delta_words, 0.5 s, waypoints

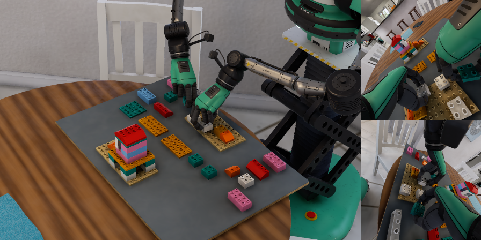R 34 1107 1513, 0 100 0, 22 0 -97, 27, tips 15 26 124, 24 68 125, 6 68 125, -10 43 56, -22 42 51. L 83 1110 1400, 0 100 0, 83 0 55, 27, tips 15 -25 124, 24 -67 125, 6 -67 125, -10 -43 56, -22 -42 51. Base. Camera 1162, 1 62 79, 100 -1 0

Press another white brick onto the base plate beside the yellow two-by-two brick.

R left 24 up 30 away 36 ccw 1 close 15t501515496i499492498m500493498r500500500l500500500 L right 2 down 10 near 2 tipaway 0 close 16t500491498i500504499m499505499r500500500l501501502 B500500500
